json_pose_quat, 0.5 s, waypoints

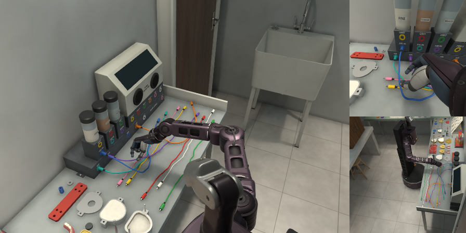R 588 -241 117, -5 59 -81, 100 -1 -7, 10, tips 12 23 104, 13 55 105, 5 37 62, -9 34 56, -18 32 50. Base. Camera -97 304 1012, 51 -60 -62, -76 -65 0
{"arm": {"position": [0.588, -0.241, 0.117], "rotation": [0.242, -0.684, -0.660, -0.196], "gripper": 0.010, "thumb": [0.012, 0.023, 0.104], "index": [0.013, 0.055, 0.105], "middle": [0.005, 0.037, 0.062], "ring": [-0.009, 0.034, 0.056], "little": [-0.018, 0.032, 0.050]}, "base": [0.000, 0.000, 0.000]}

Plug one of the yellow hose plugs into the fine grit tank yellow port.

{"arm": {"position": [0.583, -0.227, 0.061], "rotation": [0.249, -0.588, -0.744, -0.196], "middle": [0.005, 0.036, 0.061]}}
